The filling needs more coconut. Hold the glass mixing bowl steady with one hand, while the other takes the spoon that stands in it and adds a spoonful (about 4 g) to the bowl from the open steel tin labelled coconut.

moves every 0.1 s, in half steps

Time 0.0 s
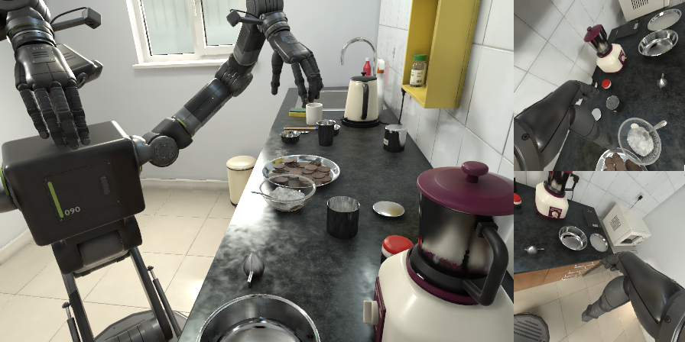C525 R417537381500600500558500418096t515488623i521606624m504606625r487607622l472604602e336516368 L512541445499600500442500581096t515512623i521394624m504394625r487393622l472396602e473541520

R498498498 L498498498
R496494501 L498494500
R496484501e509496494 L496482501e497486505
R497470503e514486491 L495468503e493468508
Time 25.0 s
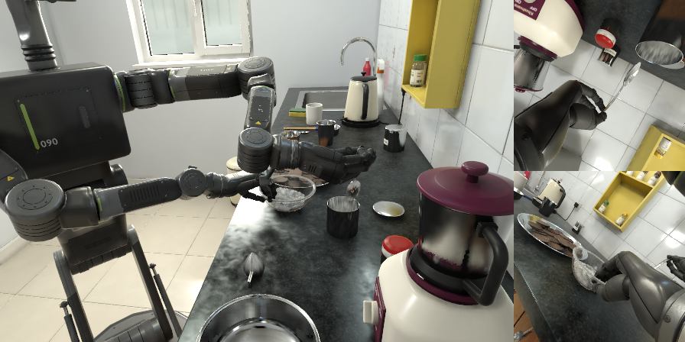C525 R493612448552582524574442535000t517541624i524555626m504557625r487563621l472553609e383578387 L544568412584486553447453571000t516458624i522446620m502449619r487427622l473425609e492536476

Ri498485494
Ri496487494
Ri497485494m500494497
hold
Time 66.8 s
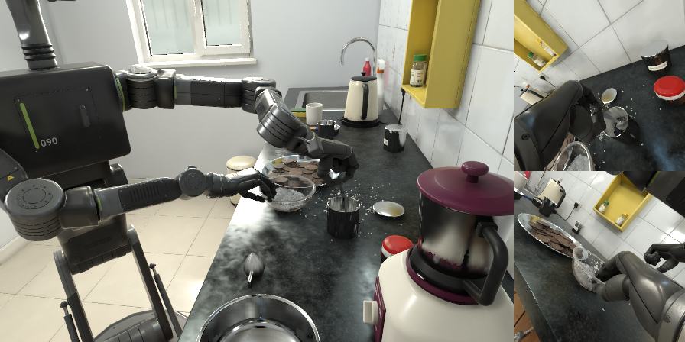C525 R493612448552582524574442535000t516541624i522554625m505556625r489562621l473553609e383578387 L539591421524597507411525463000t518461606i519448607m506455562r490457556l478458551e492550487

L465506489
L465508491
L468510493
L474510493
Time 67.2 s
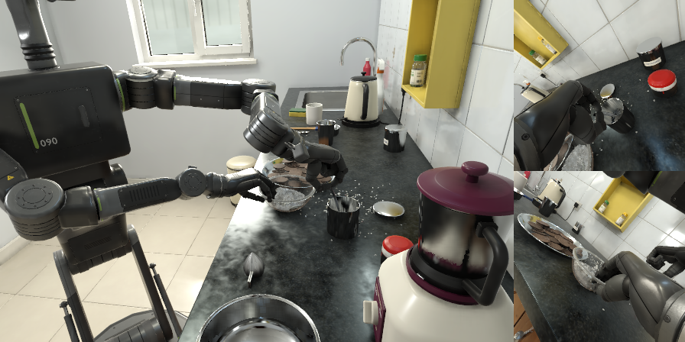C525 R492612448552582524574442535000t516541624i522554625m505556625r489562621l473553609e383578387 L532593419524597507411525463000t518462606i519448607m506455562r490457556l478458551e492551485

L480508494
L489504498
L494502501
hold
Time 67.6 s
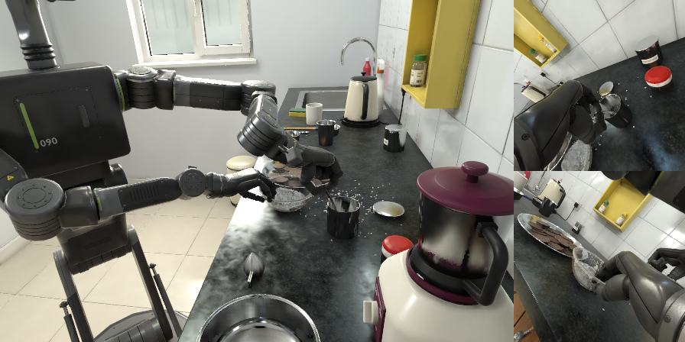C525 R492612448552582524574442535000t516541624i522554625m505556625r489562621l473553609e383578387 L530594418524597507411525463000t518462606i519447607m506455562r490457556l478458551e492552484

hold
hold
hold
hold
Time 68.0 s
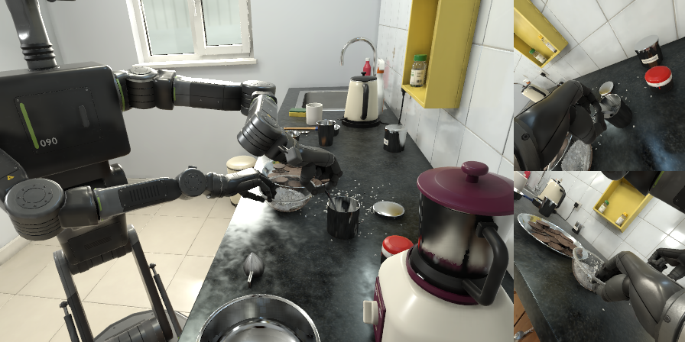C525 R493612448552582524574442535000t516541624i522554625m505556625r489562621l473553609e383578387 L530594418524597507411525463000t518462606i519447607m506455562r490457556l478458551e492552485

hold
hold
Rt506524489r500498500l501500500 Lt500493497i501504499
hold
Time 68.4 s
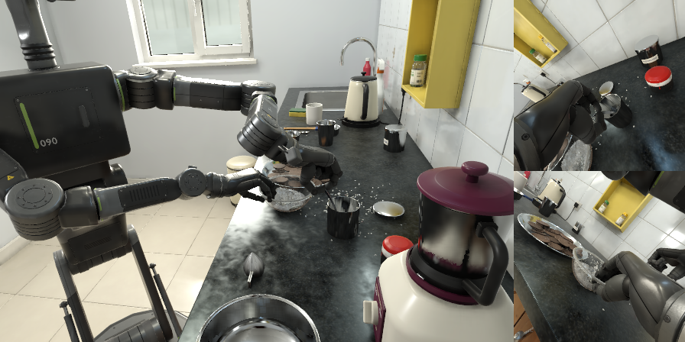C525 R492612448552582524574442535000t516541624i522554625m505556625r489562621l473552609e383578387 L530594418524597507411525463000t518462607i519447607m506455562r490457556l478458551e492552485

hold
hold
L498500500
hold
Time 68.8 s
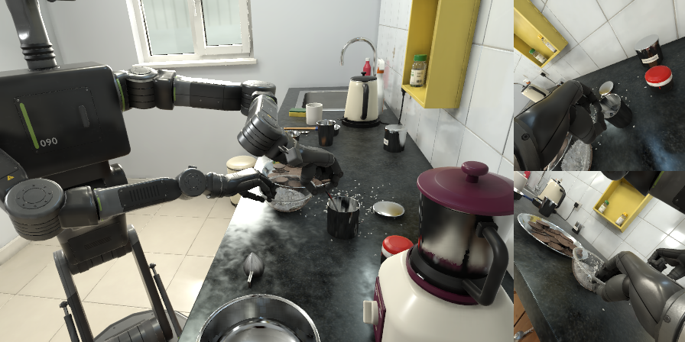C525 R493612448552582524574442535000t516541624i522554625m505556625r489562622l473552609e383578387 L530594419524597507411525463000t518462607i520447607m506455562r490457556l478458551e492552485

Lt500496498i500503499
L498498500t500499500i500501500
Lt500501500i500499500
Lt500502500i500498500
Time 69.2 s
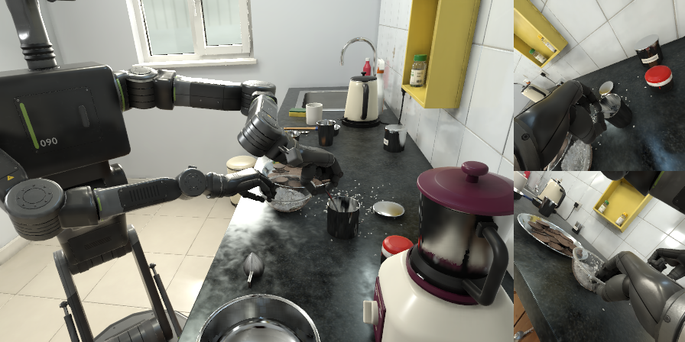C525 R492612448552582524574442535000t516541624i522554625m505556625r489562622l473552609e383578387 L530594419524597507411525463000t517463607i519447608m506455562r490457556l478458551e492552484

Lt500502500i500497500
Lt500503500i500497500
Lt500507501i499492500m500501505r500500503l500501501
Lt500511500i498487500m500501506r500501504l501502505
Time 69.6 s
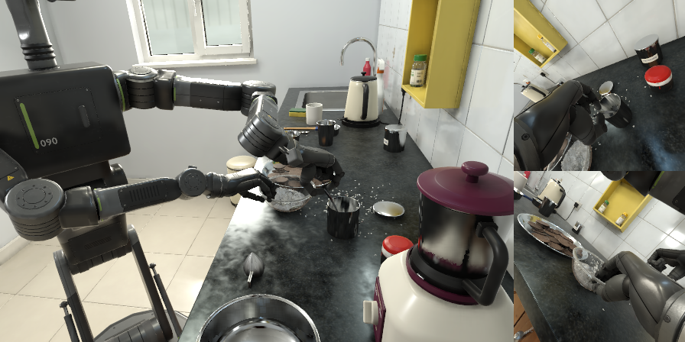C525 R493612448552582524574442535000t516541624i522554625m505556625r489562622l473552609e383578387 L530594418523597507410524463001t517466607i520444607m506455562r490457556l478458551e492552484

Lt499514499i497483500m500500506r500502507l500502504
Lt498515501i497482502m500500506l501502506
Lt497514508i498483509m500500505r500500503
Lt497511508i498489508m500501505r500500502l501500504
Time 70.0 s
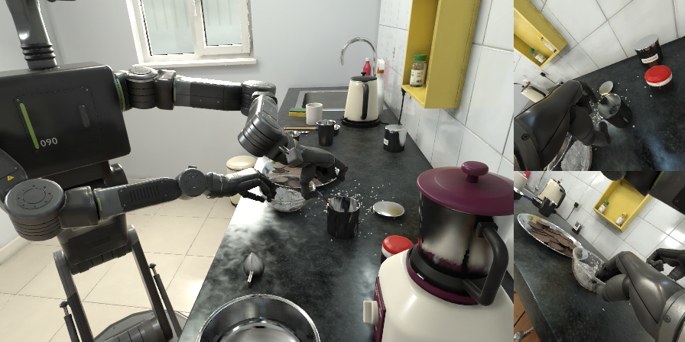C525 R493612448552582524574442535000t516541624i522554625m505556625r489562622l473552609e383578387 L530594418523597507411524463030t516484610i516421611m506456572r490459563l479461557e492552484

Lr500500502l500500502
Lt498503502
Lt500501501
L496496501t501500500r500501501
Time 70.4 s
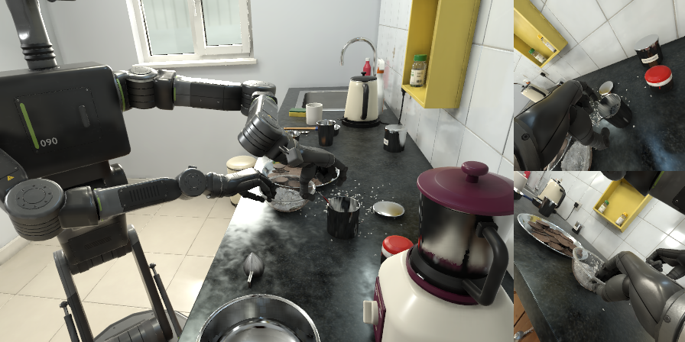C525 R493612448552582524574442535000t516541624i522554625m505556625r489562622l473552609e383578387 L530594419523597507411524463039t513491616i515416616m506457574r490459565l479461559e492552484

L496494501t502500500
hold
L498492500
L496486501
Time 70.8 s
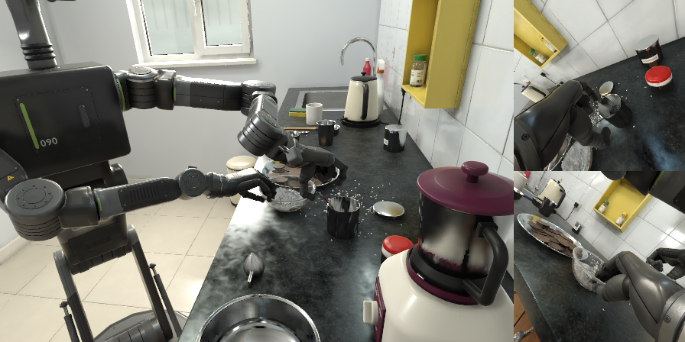C525 R493612448552582524574442535000t516541624i522554625m505556625r489562622l473552609e383578387 L530594419523597507410524463039t515490616i515416616m506457574r490460566l479461559e492552485

L495476503
L493464506
L494454510500502500500
L493446516500510500500
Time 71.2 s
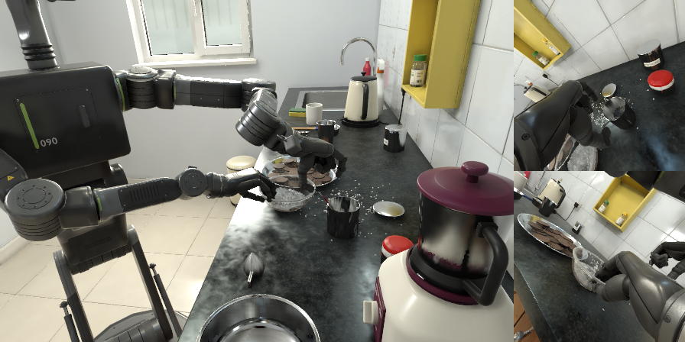C525 R493612448552582524574442535000t516541624i522554625m505556625r489562622l473552609e383578387 L529587419523597507410524463039t515490616i515416616m506457574r490460566l479461559e492550486

Rr500497499l499501500 L495444522500518500500e502474545
L494444530500526500500e499470562
L495448532500528500500
L495458526500524500500
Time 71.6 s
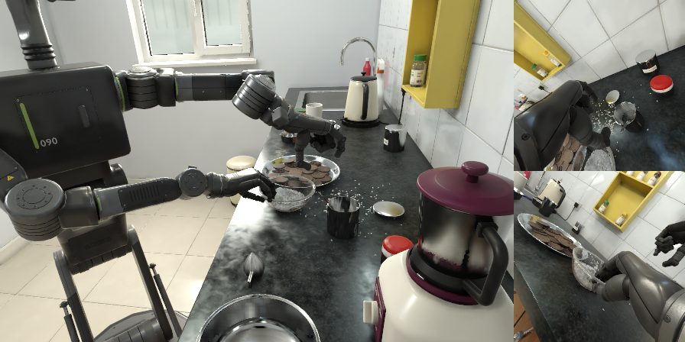C525 R493612448552582524574442535000t516541624i522554625m505556625r489562621l472553609e383578387 L528576425524597503405524478039t515490616i515416616m506457574r490460566l479461559e492544497

L495472515500516500500
L497486507
hold
L498496498
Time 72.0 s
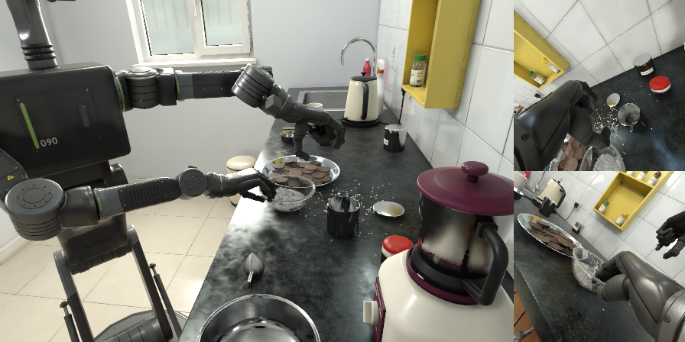C525 R492612448552582524574442535000t516541624i522554625m505556625r488562621l472553609e383578387 L528573427524597501404524485039t515490616i515416616m506457574r490460566l479461559e491543501

Rl501500500
Li500499501
L496498501t500504503i501495505m499500508r500500503l500500501
Lt501510507i503488508m498490530r499501520l502504509
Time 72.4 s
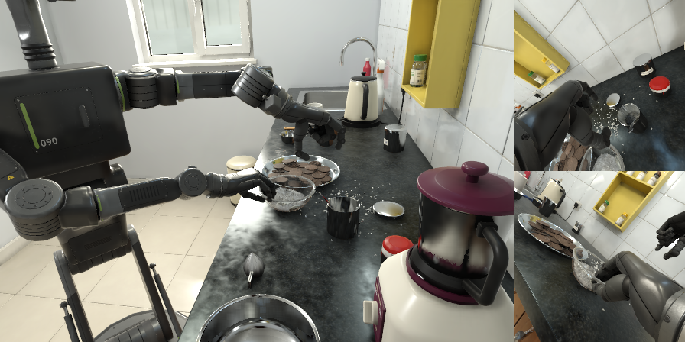C525 R492612448552582524574442535000t516541624i522554625m505556625r488562621l473553609e383578387 L528573427524597501404524485043t515493617i515412619m506457579r490460568l479461560e491543501

Lt501517508i504483507m498462547r497480547l500495534
Lt500517505i505486504m498440541r495453553l496465547
Lt501511501m499446521r498439536l490437534
Lt499505499i502497500m500475504r500451510l493444512
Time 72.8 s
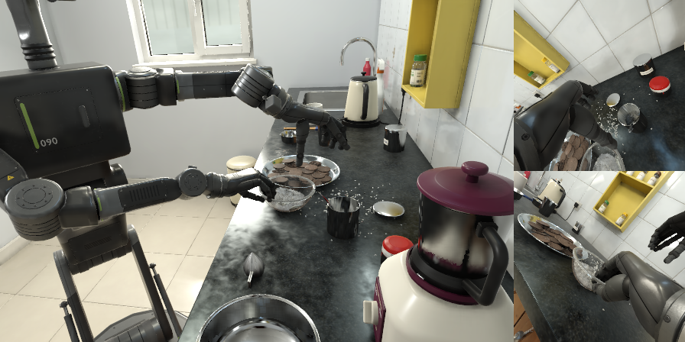C525 R492612448552582524574442535000t516541624i522554625m505556625r488562621l473553609e383578387 L528573427524597501404524485096t516511624i520395625m504404626r486420623l475432608e491543501

Lm500490499l497464495
Lr501489497
L498496498502504498500t499495501i501506501m500503500r500502499l501516504
L500492498505516497500t500489501i500512501m500512500r500510500l501509504
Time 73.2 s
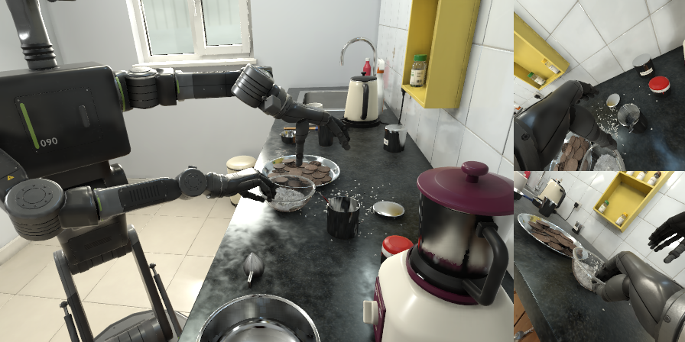C525 R492612448552582524574442535000t516541624i522554625m505556625r488562621l473553609e383578387 L528573427525597501404525486096t515511623i521396624m504395625r488395621l472401605e491543501

L502488498509526494500t500488501i500515501r500512500l501504502
L502486500510532492500t500487500i500512500m500512500r500512500l500499501
L500486500512536489500t500488500i500512500m500512500r500512500l500507501
L500486498512536489500t500488500i500512500m500512500r500512500l500515502
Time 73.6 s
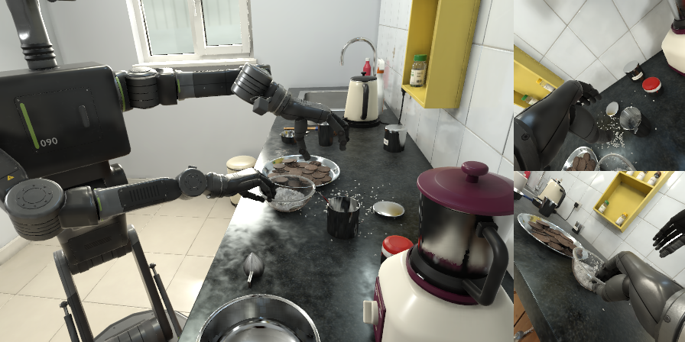C525 R492612448552582524574442535000t516541624i522554625m505556625r488562621l473553609e383578387 L530571426532595503406531513064t515493624i521415625m504414625r488413622l472412609e490542506

L502488498513536487500t500488500i500512500m500512500r500512500l500514501
L502488500513534487500t500489500i500511500m500512500r500512500l500510500
L500490500515534484500t500491500i500505500m500505500r500505500l500504500
L500490500515534484500t500498500i500503500m500505500r500505500l500502500
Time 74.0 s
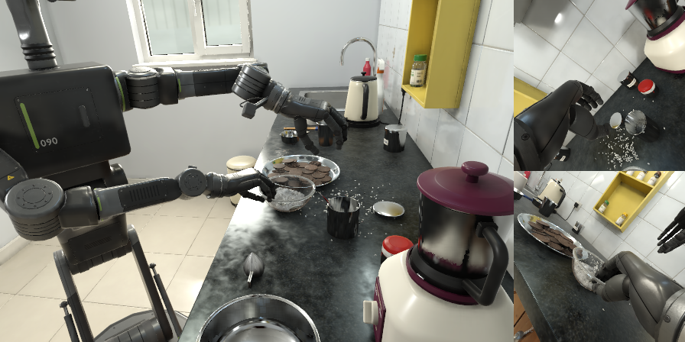C525 R492612448552582524574442535000t516541624i522554625m505556625r488562621l473553609e383578387 L531569426542591504416537539040t515481624i521427625m504425625r488425622l472424609e488542512

L498492500515532484500t500497500i500501500
L498492500515532482500t500499500i500502500m500502500
L498492500516530480500t500499500i500501500
L498494500516530480500t500499500
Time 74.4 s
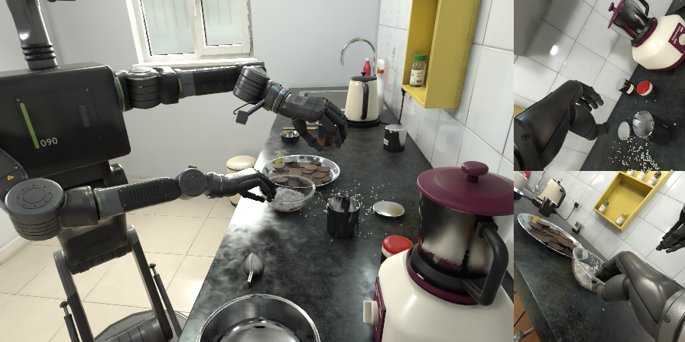C525 R492612448552582524574442535000t516541624i522554625m505556625r488562621l473553609e383578387 L532567426554584503433541561037t515480624i521428625m504428625r488427622l472425609e486541518

L498494500516530480500t500499500
L498496500516530480500
L496496501518530480500
L496498501518528478500
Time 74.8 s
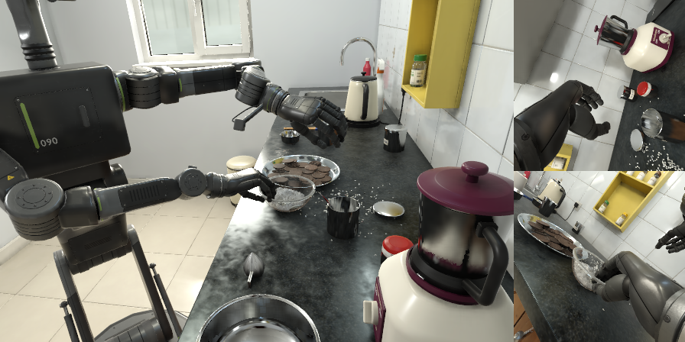C525 R492612448552582524574442535000t516541624i522554625m505556625r488562621l473553609e383578387 L532567426565576501451541577036t515479625i521428625m504428625r488427622l472425609e483541524

L496498501516528478500
L496498501516528478500
L497500503518528478500
L497502503517526476500
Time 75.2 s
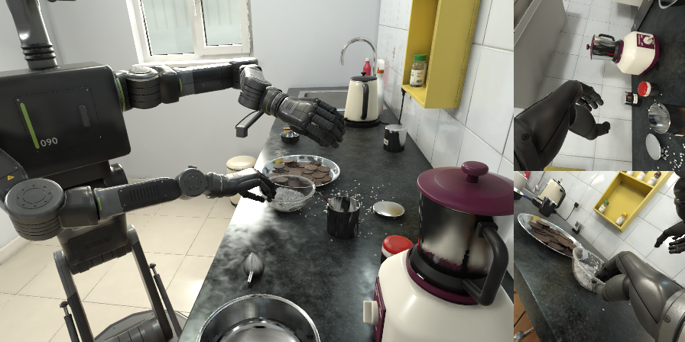C525 R492612448552582524574442535000t516541624i522554625m505556625r488562621l473553609e383578387 L532566426577564494477535591036t515479625i521428625m504428625r488427622l472425609e481540528

Rl501499500 L497502503517526476500
L496502501517526476500
Rl499500500 L497502503514522481500
L496500501508512490500
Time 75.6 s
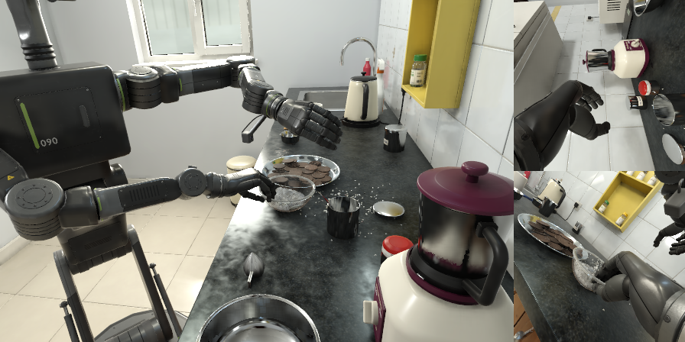C525 R492612449552582524574442535000t516541624i522554625m505556625r488562621l473552609e383578387 L532567427584552487498527596036t515479625i521428625m504428625r488427622l472425609e478539532

hold
L498498498500500500500
hold
hold
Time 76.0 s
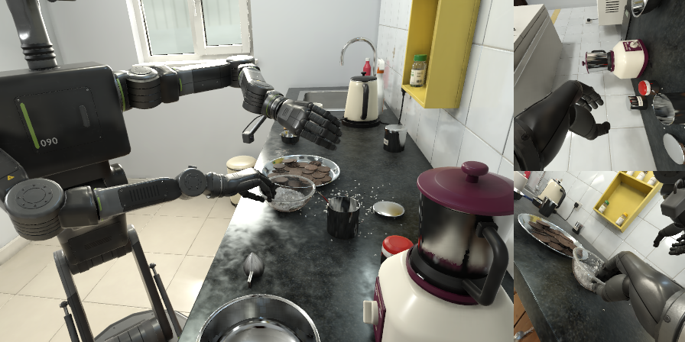C525 R492612449552582524574442535000t516541624i522554625m505556625r488562621l472552609e383578387 L532567426584552487499526596036t515479625i521428625m504428625r488427622l472425609e478539533

hold
hold
hold
L496500501506512490500
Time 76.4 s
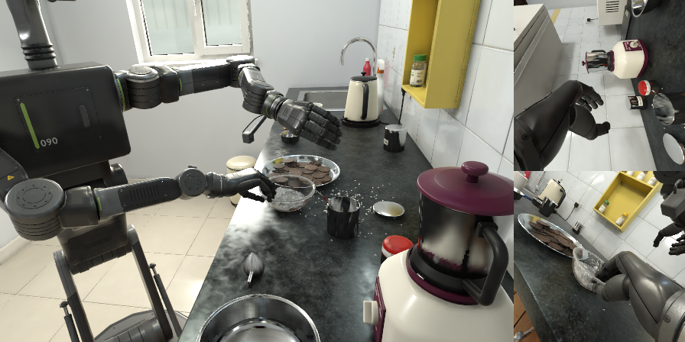C525 R492612449552582524574442535000t516541624i522554625m505556625r488562621l472552609e383578387 L532567426585552487499526597036t515479625i521428625m504428625r488427622l472425609e478539533

L496504501514522479500
L495506503517526474500
L495506503517526474500
L495508505517526474500
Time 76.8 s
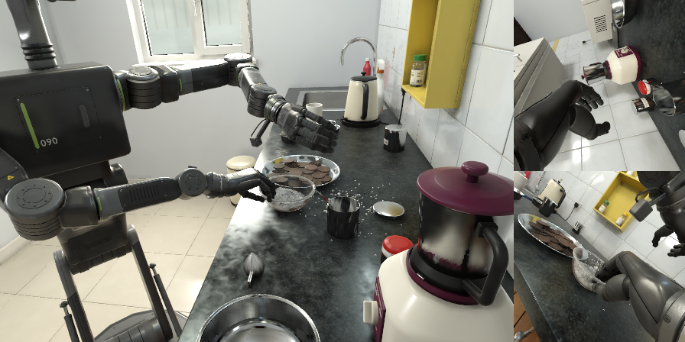C525 R492612449552582524574442535000t516541624i522554625m505556625r488562621l472552609e383578387 L532568427589538476521512597036t515479625i521428625m504428625r488427622l472425609e476538536

L495508503515526476500
L495508503515526476500
L495510503515526474500
L495510503515526474500
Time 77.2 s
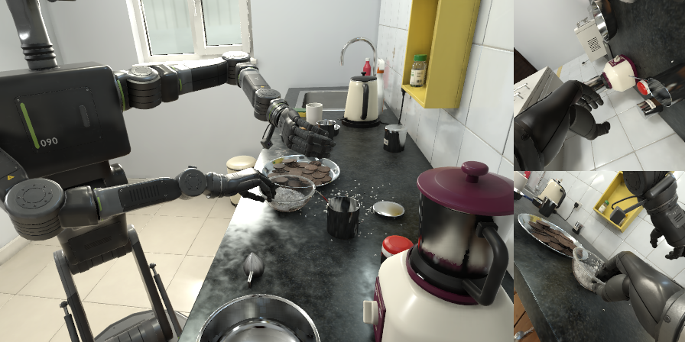C525 R492612449552582524574442535000t516541624i522554625m505556625r488562621l472552609e383578387 L531570427589525462540496592036t515479625i521428625m504428625r488427622l472425609e474537538

L495510505515526474500
L493512506515526474500
L493510504513528475500
L493510504513528475500
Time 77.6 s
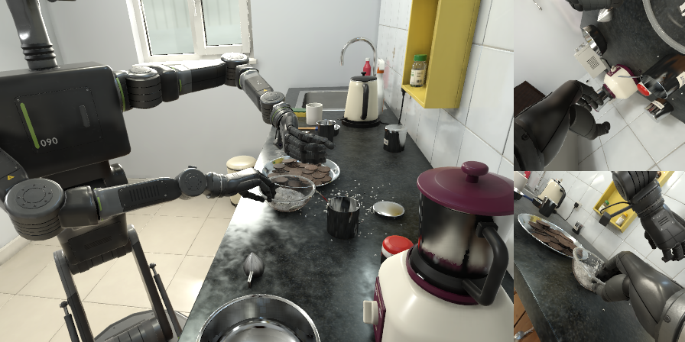C525 R492612449552582524574442535000t516541624i522554625m505556625r488562621l472552609e383578387 L530573428584513447555479581036t515479625i521428625m504428625r488427622l472425609e472538540

L495510505513528475500
L493512506513526475500e497512505
L493512506511528475500e498506502
L493512506511528475500
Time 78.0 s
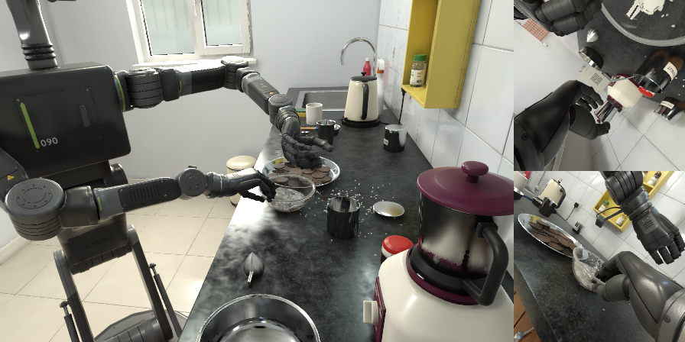C525 R492612449552582524574442535000t516541624i522554625m505556625r488562621l472552609e383578387 L529575429573504431564461566036t515479625i521428625m504428625r488427622l472425609e471541541

L495512505511528475500
L493514506511530475500
L493514506509530476500
L493512508509530476500
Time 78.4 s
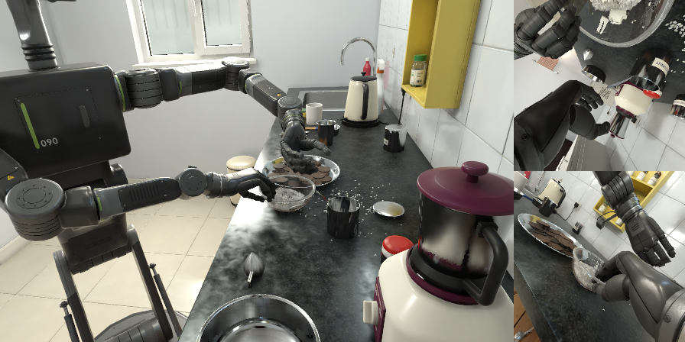C525 R492612449552582524574442535000t516541624i522554625m505556625r488562621l472552609e383578387 L527578430557497418568445549036t515479625i521428625m504428625r488427622l472425609e472542540

L493514508509530477500
L492516508509532477500
L491516506507532478500
L493512506506528482500
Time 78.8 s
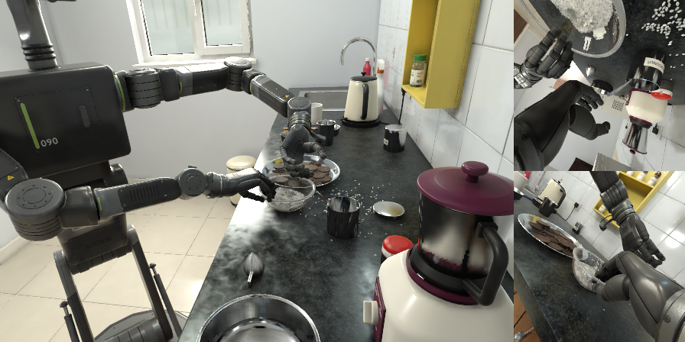C525 R492612449552582524574442535000t516541624i522554625m505556625r488562621l472552609e383578387 L525582431536495407567431529036t515479625i521428625m504428625r488427622l472425609e474542538

L495508505505522485500
L497504503504512491500
hold
L496498499500500500500
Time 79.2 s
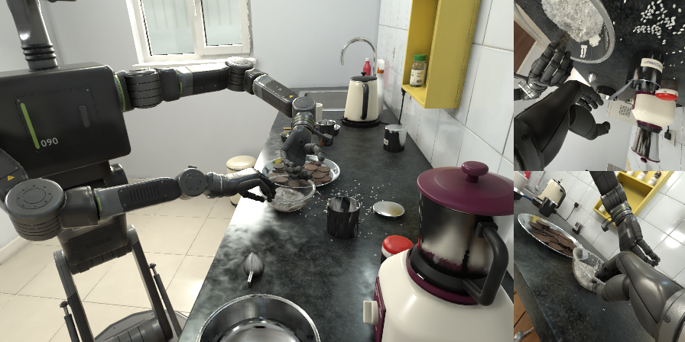C525 R492612449552582524574442535000t516541624i522554625m505556625r488562621l472552609e383578387 L524583432528495404565427523036t515479625i521428625m504428625r488427622l472425609e475541537

hold
hold
hold
hold
